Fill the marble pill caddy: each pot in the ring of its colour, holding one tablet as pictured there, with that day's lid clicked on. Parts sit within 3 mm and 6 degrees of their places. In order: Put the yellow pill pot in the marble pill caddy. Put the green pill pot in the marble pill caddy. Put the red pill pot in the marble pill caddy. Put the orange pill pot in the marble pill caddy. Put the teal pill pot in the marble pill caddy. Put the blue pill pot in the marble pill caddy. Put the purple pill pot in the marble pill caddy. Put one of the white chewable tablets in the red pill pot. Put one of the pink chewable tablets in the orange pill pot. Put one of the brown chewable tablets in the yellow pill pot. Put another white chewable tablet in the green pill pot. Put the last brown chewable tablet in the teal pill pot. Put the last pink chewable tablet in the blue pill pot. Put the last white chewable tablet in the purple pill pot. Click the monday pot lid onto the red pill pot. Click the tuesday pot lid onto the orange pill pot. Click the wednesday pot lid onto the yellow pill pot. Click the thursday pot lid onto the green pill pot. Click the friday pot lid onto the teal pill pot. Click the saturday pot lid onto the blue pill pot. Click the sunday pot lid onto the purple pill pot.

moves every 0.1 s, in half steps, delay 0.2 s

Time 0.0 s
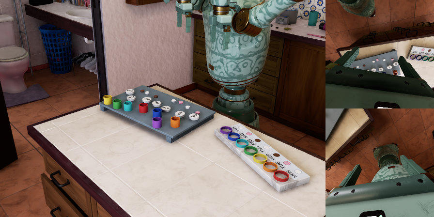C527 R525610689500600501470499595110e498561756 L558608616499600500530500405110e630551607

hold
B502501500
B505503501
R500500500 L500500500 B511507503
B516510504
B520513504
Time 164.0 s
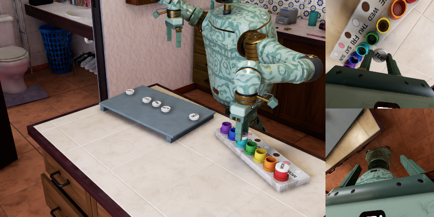C527 R513623673500600501466499594110e491573742 L566653500500600501440501420038e625607540

L560504438
L548502450
L532500464
L519500478
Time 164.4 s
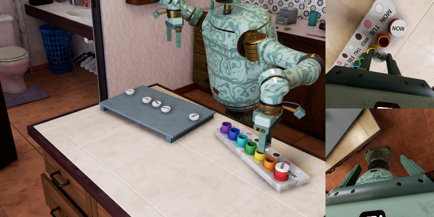C527 R513623673500600501466499594110e491573742 L581654486500600501441501420038e627607541

L509500491
hold
hold
hold
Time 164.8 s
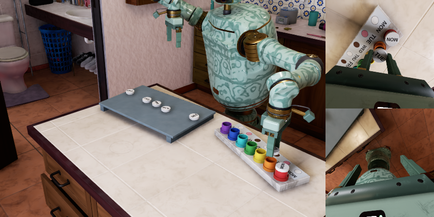C527 R513623673500600501466499594110e491573742 L584654482500600500440500420038e626607541

hold
L499510502
L497522501
L497528501
L497528501
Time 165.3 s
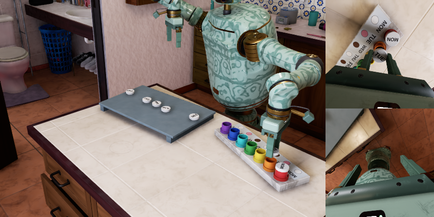C527 R513623673500600501466499594110e491573742 L584656482500600500441500420038e626607541

L500526500
L502522501
L502518501e506508501
L499522502
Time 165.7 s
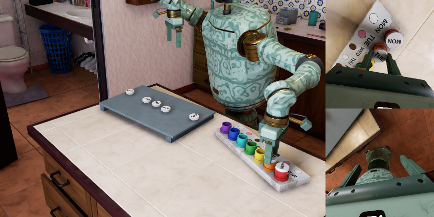C527 R513623673500600501466499594110e491573742 L584661482500600500440500420038e626607541

L500526500
L500528500
hold
hold
L498514499
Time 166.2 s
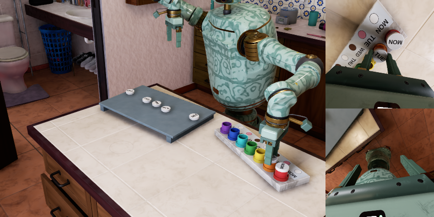C527 R513623674500600501466499594110e491573742 L584662482500600499441499419038e626608541

L498502499502502501511
L498500499
L500500500500500500500
hold
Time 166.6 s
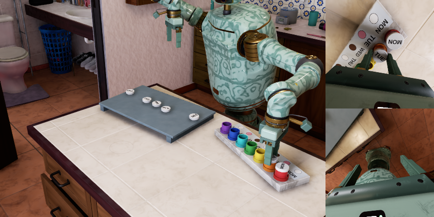C527 R513623674500600501466499594110e491573742 L584662482500600500440500420040e626608541

hold
hold
L499482502
L494464508
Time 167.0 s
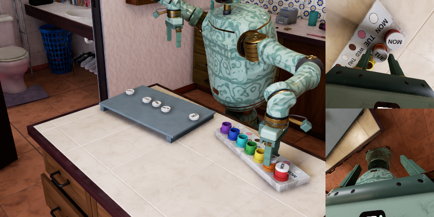C527 R513623673500600501466499594110e491573742 L584662482500600500440500420049e626608541

L474456532
L453460557500500500507
L439474577
L432488587
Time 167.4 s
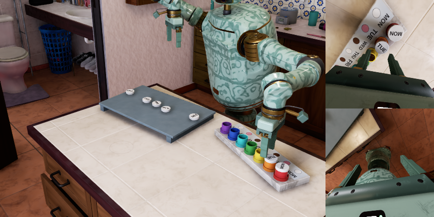C527 R513623673500600501466499594110e491573742 L580655486500600500440500420052e627608541

L429494590
L427494589
L427496589
L427498589
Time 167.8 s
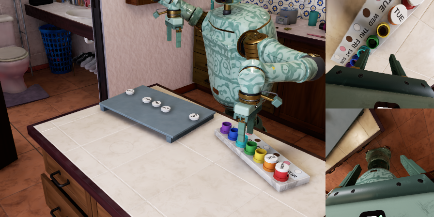C527 R513623673500600501466499594110e491573742 L565652504500600499440499420056e627607541

L428500592
L429500590
L427500589
L427502589
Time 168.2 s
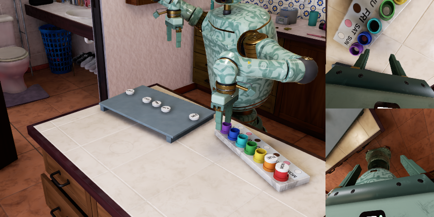C527 R513623673500600501466499594110e491573742 L550652522500600499440499420056e620609539

L429504588502500501500e427512490
L429506588
L430508586
L430512586
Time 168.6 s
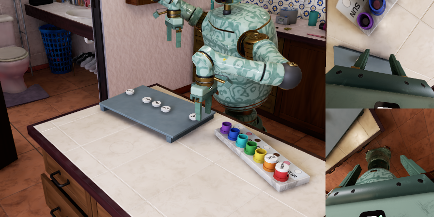C527 R513623673500600501466499594110e491573742 L534653541500600500440500420056e606612536

L428512586
L428510586
L431510585
L436510578
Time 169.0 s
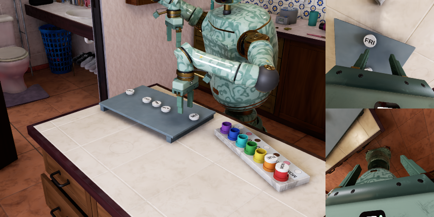C527 R513623673500600501466499594110e491573742 L518655559500600499440500420056e588615537

L447508566
L457508553
L471504537
L482502525
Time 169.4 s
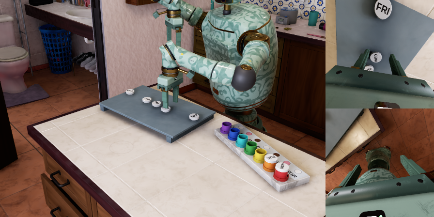C527 R513623673500600501466499594110e491573742 L505657575500600500440500420056e570616542

L492500512
L498500504
hold
hold
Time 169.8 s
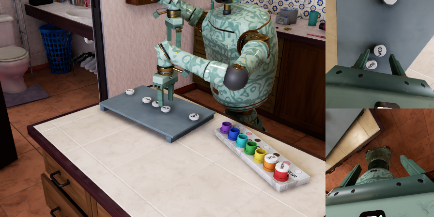C527 R513623673500600501466499594110e491573742 L501658579500600500440500420056e563617544

L502510501
L500522500
L500530500
L500532500
L502526501
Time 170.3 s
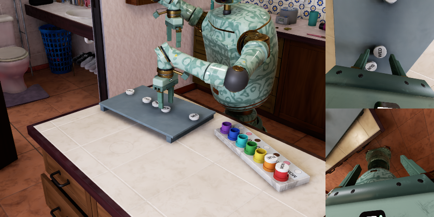C527 R513623673500600501466499594110e491573742 L501661579500600500440500420056e564618544

L502516501
hold
hold
hold
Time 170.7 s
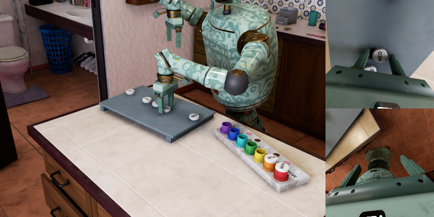C527 R513623673500600501466499594110e491573742 L501666579500600500440500420056e564621545

L500498500500500500478
hold
hold
hold
hold
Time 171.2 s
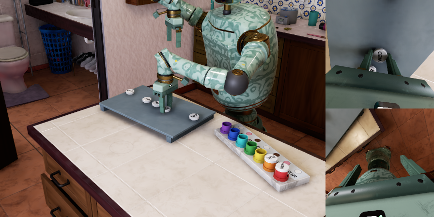C527 R513623673500600501466499594110e491573742 L501666579500600500440500420038e564622545

hold
L502482501
L504462495
L522446477
L541442455
L560456433
